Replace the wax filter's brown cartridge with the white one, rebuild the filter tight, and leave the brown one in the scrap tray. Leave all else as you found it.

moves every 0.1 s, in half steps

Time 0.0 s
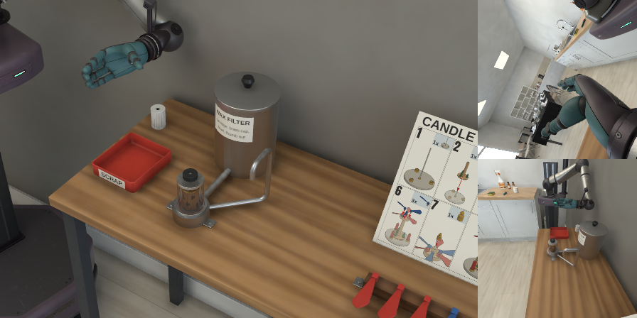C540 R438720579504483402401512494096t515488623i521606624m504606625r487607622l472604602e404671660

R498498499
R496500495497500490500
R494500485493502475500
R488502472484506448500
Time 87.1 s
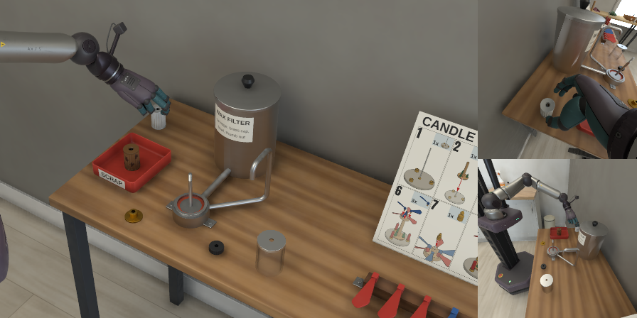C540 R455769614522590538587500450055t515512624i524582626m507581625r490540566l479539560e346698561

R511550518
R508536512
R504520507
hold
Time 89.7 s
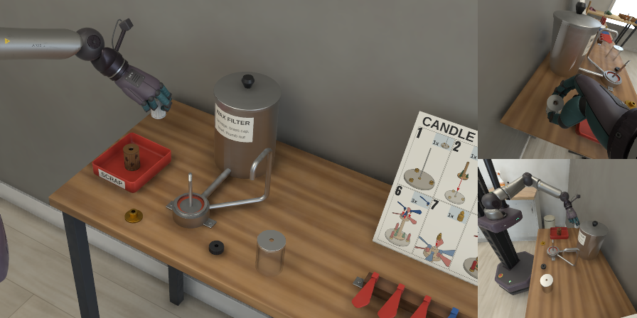C540 R458763610524590537584500446031t515521624i524566625m507568625r490540560l479540554e348694560

R538428375500530500500t501513498m499496499r500501497l500501498
R538434367500532500500l500501498e496464485
R539436365500532500500
R539438363500534500500m500495499r500501499l500501499
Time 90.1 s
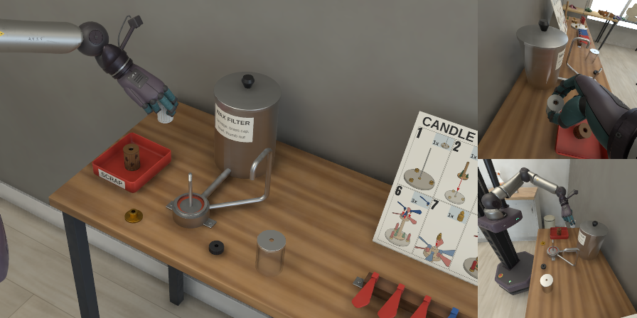C540 R465752590530590533574500432031t515521624i524567626m506568625r490541557l478541551e347687557

R539438363500534500500
R541442362500534500500
R540446360500534500500r500501499
R542460358500534500500
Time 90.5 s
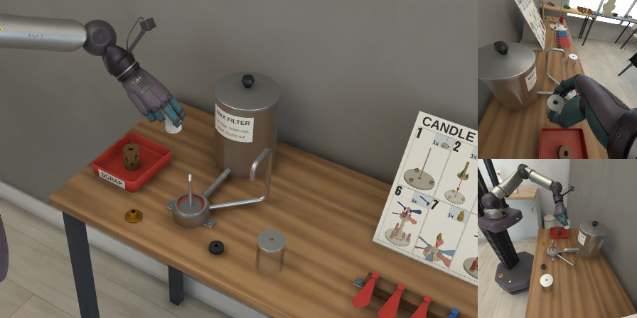C540 R471743568535590527560500420031t515521624i524567626m506568625r490542556l478542551e349681555

R543474355500536500500
R540492360500534500500
R537506371500532500500
R530514392499526498500
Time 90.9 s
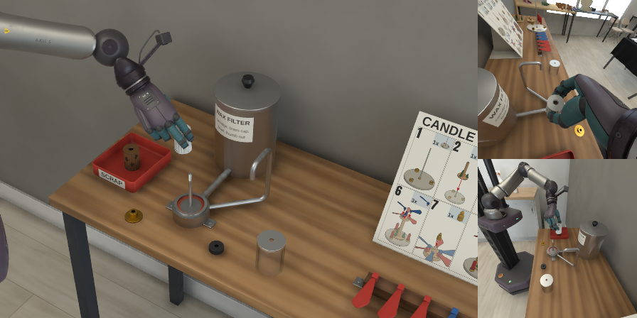C540 R478741546540590520544501410031t515521624i524567626m506568625r490543556l478542551e356679555

R523516419499520498500
R514512446499514498500
R508506471
hold
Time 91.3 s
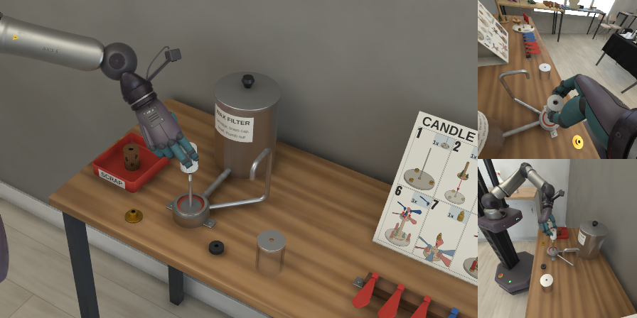C540 R481743535542589516535500406031t515521624i524567626m506568625r490543556l478542551e361680557

R500500494
hold
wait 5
R502504493499500504500
R506510490
